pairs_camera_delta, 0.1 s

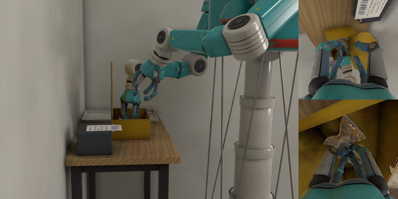R -86 87 1427, -14 99 8, 54 14 -83, 0, tips 0 -6 121, 13 0 126, 0 7 122, -2 0 124. L -29 -25 1226, -44 77 46, -61 12 -79, 44, tips 0 29 123, 28 0 123, 0 -28 123, -28 0 123. Base. Camera 368, 1 -99 -17

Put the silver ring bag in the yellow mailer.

R: position x=-4 y=+4 z=-17 rotation rx=+0.0 ry=-2.0 rz=-0.4 grip=+1 thumb thumb_x=+0 thumb_y=+14 thumb_z=-10 index index_x=-35 index_y=+0 index_z=-25 middle middle_x=+0 middle_y=-27 middle_z=-21 ring ring_x=+29 ring_y=+0 ring_z=-23 | L: position x=+4 y=+3 z=-15 rotation rx=+0.0 ry=-2.5 rz=-0.5 grip=+1 thumb thumb_x=+0 thumb_y=+0 thumb_z=+0 index index_x=+1 index_y=+0 index_z=+0 middle middle_x=+0 middle_y=-1 middle_z=+0 ring ring_x=-1 ring_y=+0 ring_z=+0 | base forward=+1 left=+2 turn_left=-1.9
